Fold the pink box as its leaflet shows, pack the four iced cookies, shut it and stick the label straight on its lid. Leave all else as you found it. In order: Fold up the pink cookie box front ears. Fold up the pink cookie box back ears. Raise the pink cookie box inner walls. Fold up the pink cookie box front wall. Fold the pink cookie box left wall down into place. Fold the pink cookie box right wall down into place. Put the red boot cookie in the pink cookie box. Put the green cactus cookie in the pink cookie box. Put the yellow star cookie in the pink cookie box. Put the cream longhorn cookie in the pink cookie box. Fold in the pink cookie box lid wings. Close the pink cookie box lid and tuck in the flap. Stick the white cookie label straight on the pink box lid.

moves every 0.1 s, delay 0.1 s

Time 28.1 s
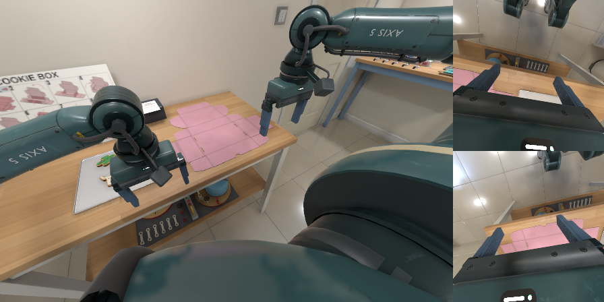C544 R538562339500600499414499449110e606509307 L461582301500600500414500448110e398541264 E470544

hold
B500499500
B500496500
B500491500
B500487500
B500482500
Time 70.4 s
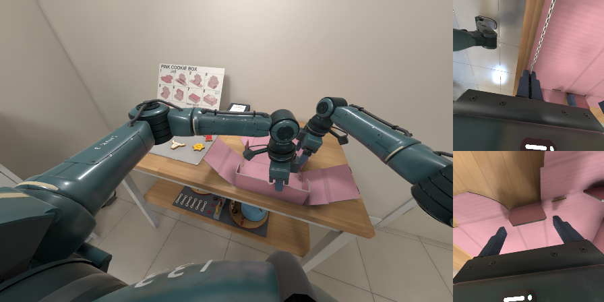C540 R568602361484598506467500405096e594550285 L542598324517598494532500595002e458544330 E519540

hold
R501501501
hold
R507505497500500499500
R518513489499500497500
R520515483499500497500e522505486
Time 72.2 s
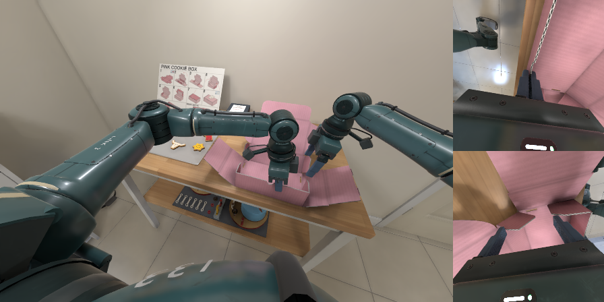C540 R570593342486599503467499406097e610549274 L542598324517598493534501594002e458544330 E519540

R493514480497499500500e508505491
R496516488498500500500
hold
hold
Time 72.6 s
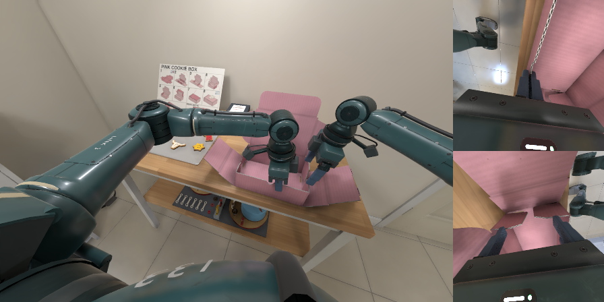C540 R567592335487599505467500405096e614550270 L542598324517598494534500594002e458545331 E519540

R501513499
hold
R501513498496500501468 L501507503500499501537
R501513496497502500500 L501505502
R501512496498502500500 L501502500501500500500
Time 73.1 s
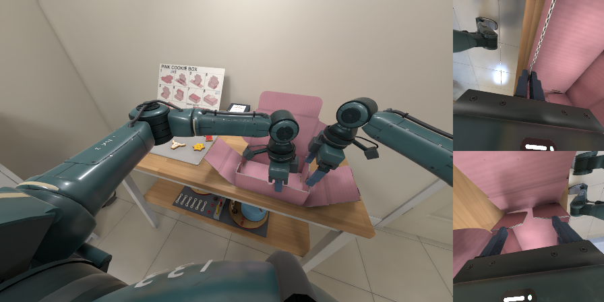C540 R567593334487599506467501406088e615550269 L542599324516598493533501594010e458544330 E519540

L500497498501501499500
L499487500499498500500
L498472502495490500500
L494465506493483499500
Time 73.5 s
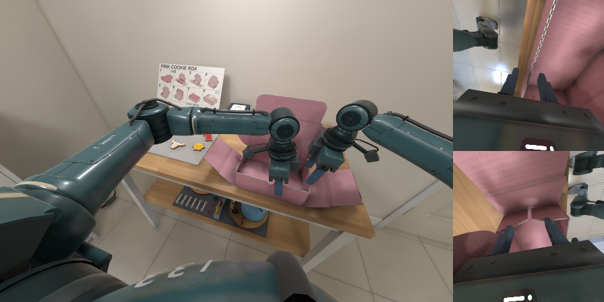C540 R566594333487599505466500406064e615550268 L542595324517598493531501595039e458544330 E519540

L487468510492481499500
L478477515491482499500e474492502
L471486520491482499500e466497501
L467492523492482499500e462501499
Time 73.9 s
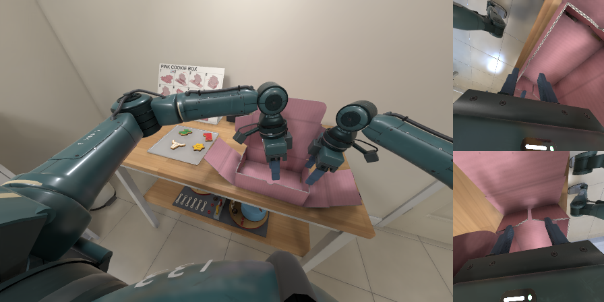C540 R566594333487599505466500406064e615551268 L535583328521597487506513599039e451540331 E519540

L465494524492481499500e462502498
L465493524491481499500e464500496
L465493524491482499500
L465493524492482499500
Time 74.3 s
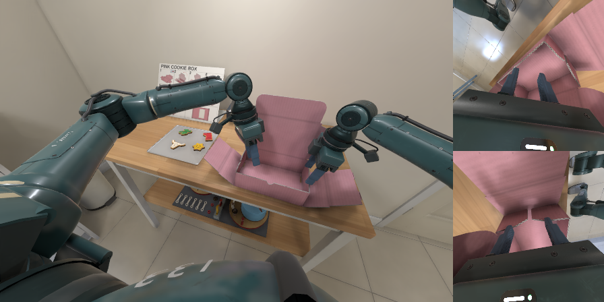C540 R566594333487599505466500406064e615550268 L520580338528594482479525595039e435540329 E519540

L464494525492482499500
L465495524492482500500
L465497524491482500500
L466501524492482499500
